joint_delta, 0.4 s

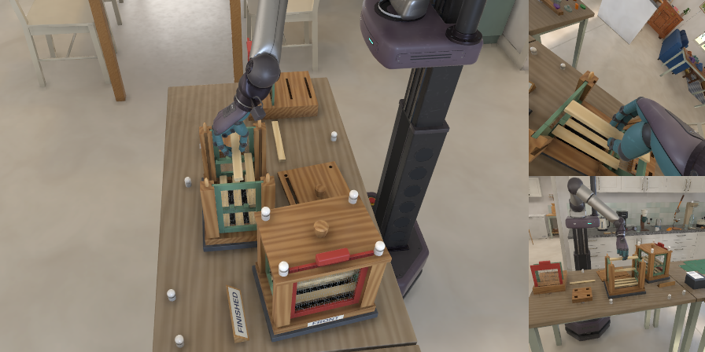R joints -1 70 49 90 80 -49 -83, 542 286 1071, -17 0 -99, 99 0 -17, 16, tips 14 30 124, 24 60 125, 6 61 125, -10 42 56, -22 42 51. Torso joints 979. Base. Camera 555 1204 1915, -7 -69 -72, -100 10 0

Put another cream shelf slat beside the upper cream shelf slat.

R470583450453429536553485t504535484i497482493m499483492r500500500l501499501
